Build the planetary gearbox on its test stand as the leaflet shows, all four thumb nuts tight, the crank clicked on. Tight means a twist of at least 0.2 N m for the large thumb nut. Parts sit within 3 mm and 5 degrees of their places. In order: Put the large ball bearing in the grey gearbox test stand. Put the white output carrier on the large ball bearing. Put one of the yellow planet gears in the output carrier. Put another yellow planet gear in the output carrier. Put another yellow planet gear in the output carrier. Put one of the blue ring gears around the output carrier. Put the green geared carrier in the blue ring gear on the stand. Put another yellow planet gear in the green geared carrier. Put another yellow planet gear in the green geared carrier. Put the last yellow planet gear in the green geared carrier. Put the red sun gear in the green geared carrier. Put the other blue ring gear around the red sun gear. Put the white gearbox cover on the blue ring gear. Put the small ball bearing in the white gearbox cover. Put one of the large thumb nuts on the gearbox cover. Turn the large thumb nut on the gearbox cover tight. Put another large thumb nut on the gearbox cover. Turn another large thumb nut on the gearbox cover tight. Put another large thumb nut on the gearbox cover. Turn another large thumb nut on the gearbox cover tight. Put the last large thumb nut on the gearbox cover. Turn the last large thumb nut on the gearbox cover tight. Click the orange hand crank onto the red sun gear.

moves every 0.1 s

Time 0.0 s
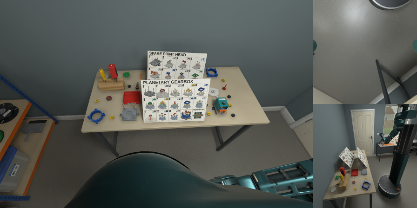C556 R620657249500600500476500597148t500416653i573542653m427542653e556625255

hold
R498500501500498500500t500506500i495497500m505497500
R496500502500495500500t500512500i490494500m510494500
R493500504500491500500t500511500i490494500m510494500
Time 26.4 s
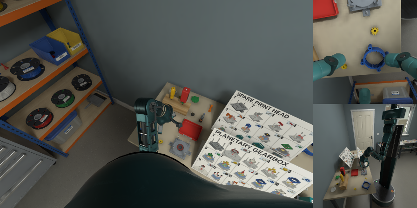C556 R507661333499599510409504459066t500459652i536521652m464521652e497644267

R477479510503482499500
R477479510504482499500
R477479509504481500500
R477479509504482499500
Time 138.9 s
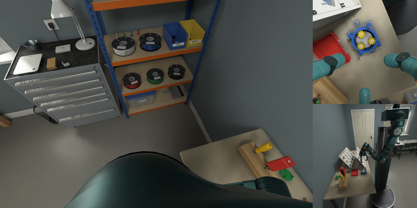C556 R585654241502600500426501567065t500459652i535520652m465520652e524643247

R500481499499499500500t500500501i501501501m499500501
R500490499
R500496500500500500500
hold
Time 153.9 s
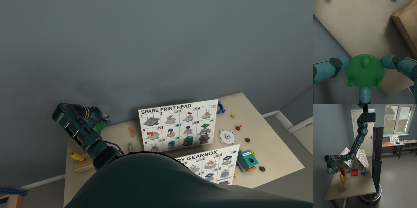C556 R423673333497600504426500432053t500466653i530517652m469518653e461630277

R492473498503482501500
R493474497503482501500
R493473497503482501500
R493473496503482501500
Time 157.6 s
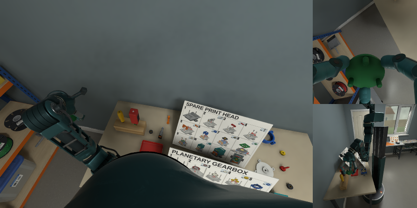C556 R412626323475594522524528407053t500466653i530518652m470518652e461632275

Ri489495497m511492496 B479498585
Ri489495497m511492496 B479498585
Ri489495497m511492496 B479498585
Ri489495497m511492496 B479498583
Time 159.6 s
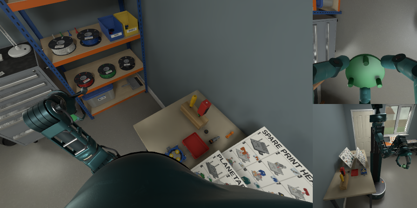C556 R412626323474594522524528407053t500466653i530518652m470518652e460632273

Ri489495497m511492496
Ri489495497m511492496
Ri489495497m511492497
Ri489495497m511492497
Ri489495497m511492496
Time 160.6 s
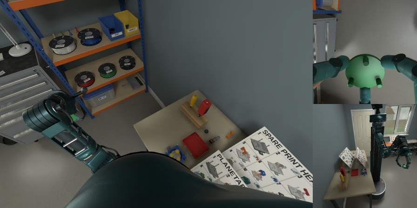C556 R412627323475594521524527407053t500466653i530518652m470518652e460632273

Ri489495497m511492496 B465501483
Ri489495497m511492496 B453502474
Ri489495497m511492496 B444502471
Ri489495497m511492496 B439502471
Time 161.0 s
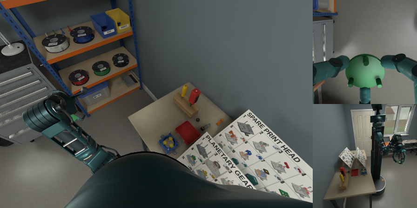C556 R412626323474594521524528407053t500466653i530518652m470518652e460632273

Ri489495497m511492496 B436503470
R499501502i489495497m511492496 B437503470
R499501502i489495497m511492496 B441503474
Ri489495497m511492496 B448502479
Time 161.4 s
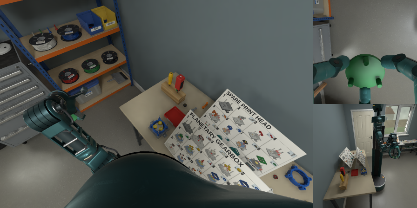C556 R412626323474594522524528407053t500466653i530518652m470518652e460632273

Ri489496497m511492496 B458502483
Ri489496497m512492496 B472502489
Ri489496497m512492496 B486502495
Ri489496497m512492496
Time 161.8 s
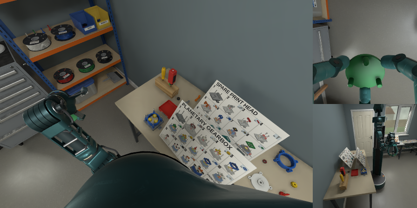C555 R412626324474594522524528407053t500466653i530518652m470518652e460632275

Ri489496497m511492496
Ri489496497m511492496
Ri489496497m511492496
R501498496i489496497m512492496
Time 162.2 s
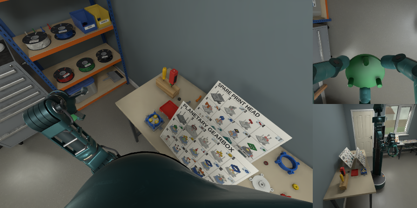C556 R412626323474594521524528407053t500466653i530518652m470518652e460632273

Ri489496497m512492496
Ri489496497m511492496
Ri489496497m511492496
Ri489496497m511492496
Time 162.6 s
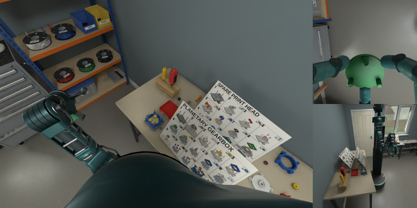C556 R412626323474594522524528407053t500466653i530518652m470518652e460632273

Ri489496497m512492496
R502500500500501500500i489496497m512492496 B500500500
R506503503499503499500i489496497m511492496
R512507508497507499500i489496497m511492496
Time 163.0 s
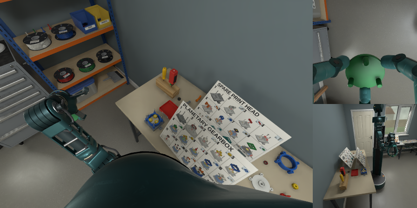C556 R413627324476595521522527406053t500466653i530518652m470518652e460632274

R519511512495511498500i489496497m511492496
R524514515494513497500i489496497m512492496
R528516517494515497500i489496497m512492496
R531518517494517498500i489496497m511492496
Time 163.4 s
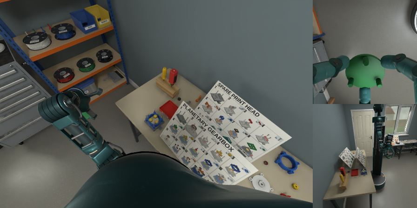C556 R424633330483597517503518402053t500466653i530518652m470518652e464633276

R532518516495518498500i489496497m511492496
R532518516495518498500i489496497m511492496
R532518516495517498500i489496497m512492496
R532517517495517498500i489496497m512492496
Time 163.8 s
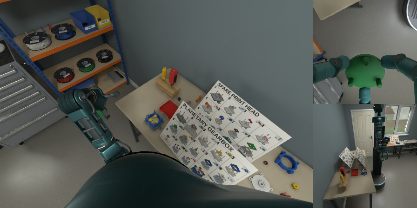C556 R438641337489599513478510403053t500466653i530518652m470518652e469634278

R533517517495518498500i489496497m511492496
R533517516496518498500i489496497m511492496
R534517515497518499500i489496497m511492496
R534517514497518499500i489496497m512492496
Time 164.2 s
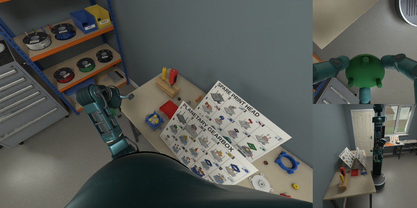C556 R452649344494599509454505412053t500466653i530518652m470518652e474635281

R535517514497518499500i489496497m512492496
R535517514497518499500i489496497m511492496
R535517514497518499500i489496497m511492496
R535517513497518499500i489496497m511492496
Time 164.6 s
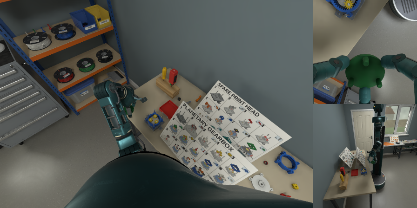C556 R467656350497600505432502427053t500466653i530518652m470518652e480635284

R535516513498519500500i489496497m512492496
R535516512498519500500i489496497m512492496
R535516511498518499500i489496497m511492496
R535517511498518499500i489496497m511492496
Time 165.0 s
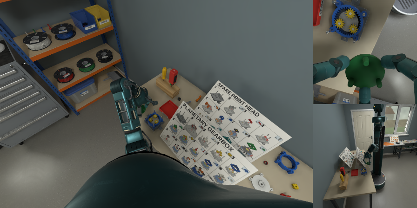C556 R481663355498600503415500448053t500466653i530518652m470518652e485634287

R534518510499518500500i489496497m511492496
R532519509499518500500i489496497m512492496
R528520507499517500500i489496497m512492496
R522520505499515500500i489496497m511492496
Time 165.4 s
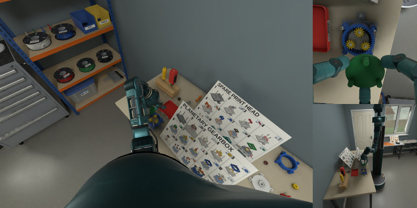C556 R493670358498600501405498468053t500466653i530518652m470518652e490633290

R513519502499510500500i489496497m511492496
R505516501500505500500i489496497m511492496
R501509500i489496497m511492496
R500502500500501499500i489496497m511492496
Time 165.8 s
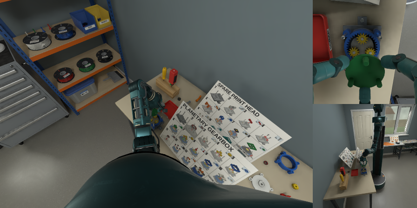C556 R497677359498600501403498478053t500466653i530518652m470518652e492633291

R500499500i489496497m511492496
R500500500500500500500i489496497m511492496
R500503500i489496497m511492496
R502510501i489496497m511492496
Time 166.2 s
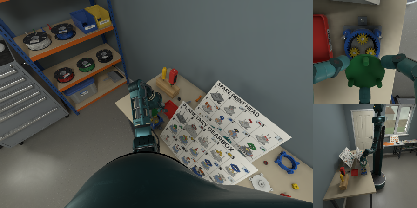C556 R497678359498600501402498478053t500466653i530518652m470518652e491633291

R504519501i489496497m511492496
R504524501500501500500i489496497m511492496
R503526501i489496497m511492496
R502526501i489496497m511492496
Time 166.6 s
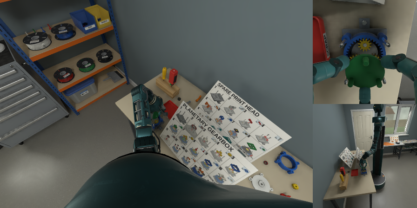C556 R498688359498600501402498479053t500466653i530518652m470518652e492633290

R501524500i489496497m511492496
R500519500i489496497m511492496
R499514500i489496497m511492496
R499507500i489496497m511492496
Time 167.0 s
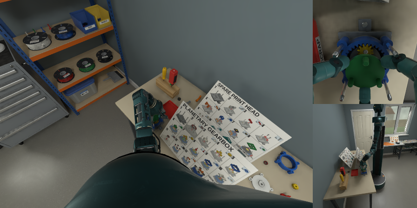C556 R498695359498600501402498479053t500466653i530518652m470518652e492633290

Ri489496497m511492496
Ri489496497m511492496
Ri489496497m511492496
Ri489496497m511492496
R501501500i489496497m511492496
R501503500i489496497m511492496
R500503500i489496497m511492496
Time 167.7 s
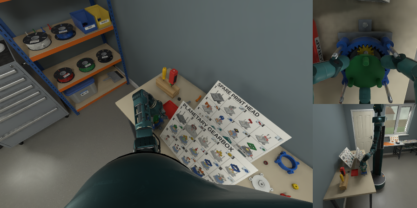C556 R498696359498600501402498479053t500466653i530518652m470518652e492634290

R500503501i489496497m511492496
R500503501i489496497m511492496
R500502500i489496497m511492496
Ri489496497m511492496
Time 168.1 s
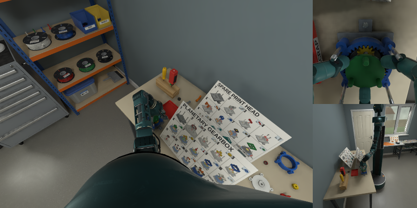C556 R498697360498600501402498479053t500466653i530518652m470518652e492633290

Ri489496497m511492496
Ri489496497m511492496
Ri489496497m511492496
Ri489496497m511492496
R500501500i489496497m511492496
Ri489496497m511492496
R500502500500499500500i489496497m511492496
R500501500500498500500i489496497m511492496
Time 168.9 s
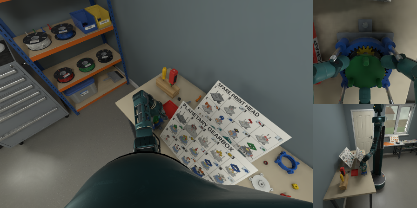C556 R498697360498600501402498479053t500466653i530518652m470518652e492633290

R500501500500497500500i489496497m511492496
Ri489496497m511492496
Ri489496497m511492496
Ri489496497m511492496
